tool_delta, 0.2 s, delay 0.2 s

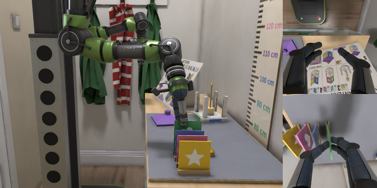R 139 268 757, 18 98 2, -2 -2 100, 0, tips 0 -7 144, 12 8 146, -12 8 146. L 5 142 1419, 1 100 0, 10 0 99, 41, tips 0 30 145, 12 -28 147, -12 -28 146. Base. Camera 395, 0 23 97, 100 -1 0

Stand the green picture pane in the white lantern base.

R475531434494501471500t500524486i500481490m500481490 L500500500500500500499t500499500i500500500m500500500 B500500500
